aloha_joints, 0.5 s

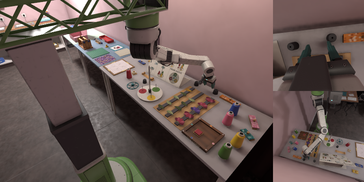R joints -34 58 87 62 -43 -58 -41, 962 -28 72, 42 3 -91, 8 -100 0, 57. Torso joints 596. Base. Camera -71 -559 851, 41 68 -61, 82 -57 -8
[-0.601, 1.009, 1.519, 1.082, -0.758, -1.010, -0.717, 0.61, 0.596, 0.000, 0.000, 0.000]

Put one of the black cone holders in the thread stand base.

[-0.419, 1.005, 1.440, 0.885, -0.760, -0.962, -0.706, 0.61, 0.596, 0.000, 0.000, 0.000]
